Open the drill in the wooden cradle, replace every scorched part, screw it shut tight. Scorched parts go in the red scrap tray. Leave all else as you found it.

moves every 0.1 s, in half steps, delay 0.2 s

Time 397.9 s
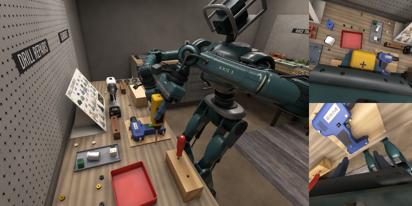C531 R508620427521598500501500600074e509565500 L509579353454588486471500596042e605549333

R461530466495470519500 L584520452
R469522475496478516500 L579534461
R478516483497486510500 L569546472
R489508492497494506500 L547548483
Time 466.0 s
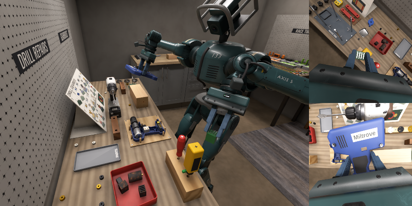C531 R490581465465591479449500586057e500546550 L557581331466583455421500561027e646556338

B494509521
B498504508
hold
hold
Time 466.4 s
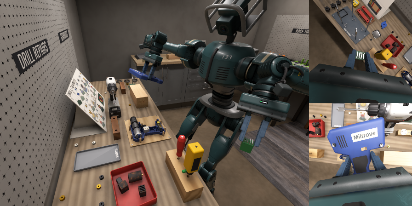C531 R496581454466591477443500582057e499546540 L572581325469583453417500555027e660556339

hold
hold
hold
L497498504
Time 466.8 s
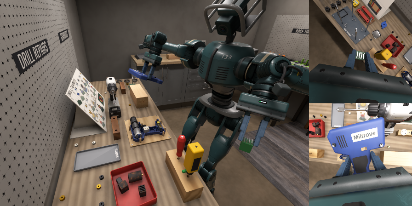C531 R495581455466591477444500583057e499546540 L571581326469583453417501555027e659556339

L487494516500504502500
L474490537500508502500
L457494558499512504500
L444504576499516506500
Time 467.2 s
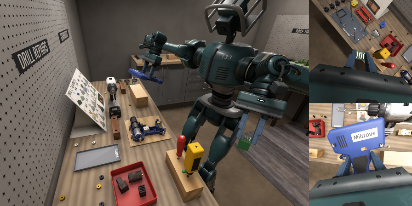C531 R495581454466591477444500583057e499546540 L568580329467582453418500558027e656555338

L438512586499520506500
L436514587501520506500
L436518589501520506500e423498490
L436522589501520506500e418498495
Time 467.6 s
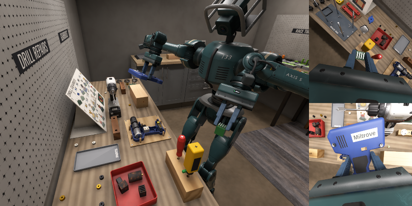C531 R495581455466591477444500583057e499546540 L555582347458580458427497568027e642555335

L438526588501520506500e415504501
L438528588501520508500e412514507
L438530588501520508500e413514511
L438532586501520506500
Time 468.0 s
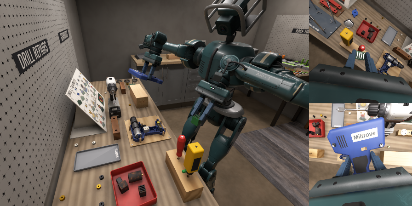C531 R495581455466591477444500583057e499546540 L541587366448578465438493578027e623556335

L438534586501518506500
L438538586503518507500
L441542584503518507500e424524531
L443544580503518507500
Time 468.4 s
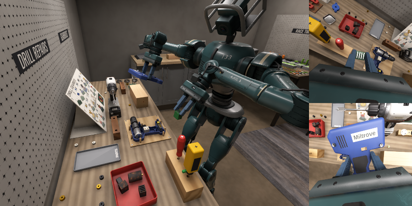C531 R495581455466591477444500583057e499546540 L527595385440576474449490586027e604561339

L445550579503518507500
L448556577503518505500
L448564573501516504500e447538540
L454570566501514506500
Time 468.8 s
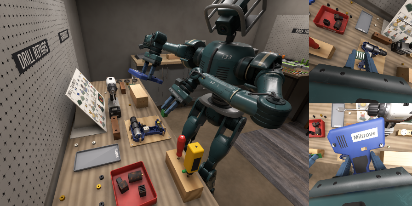C531 R495581455466591477444500583057e499546540 L515606403435574483462487591027e590568348

L462578553501512504500
L472580540504510503500
L482570524502506502500e493540521
L490552511e498524510
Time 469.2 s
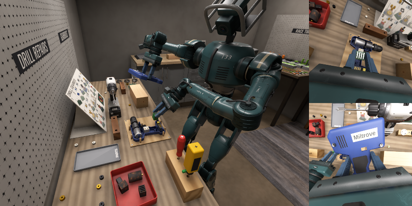C531 R495581455466591477444500583057e499546540 L507623415431572490471484594027e583579356

L495526503
L500508500
hold
hold
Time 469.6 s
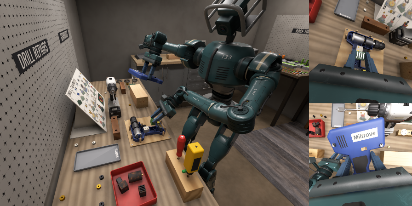C531 R495581455466591477444500583057e499546540 L505630417431571491472484595027e582582358

L496512497500502500500
L494526497500502502500
L496536499
L498538500
L500534500
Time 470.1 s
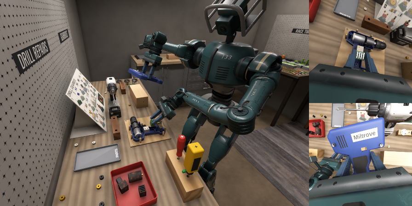C531 R495581455466591477444500583057e499546540 L505632416430571492473484595027e583583358

L500528500
L500522500e502506502
L502514500
L502508498
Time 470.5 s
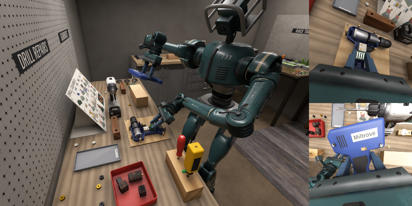C531 R495581455466591477444500583057e499546540 L505641416430571492473484595027e584588359

L505504497
L507500497
L507500497
L503500496500500500500
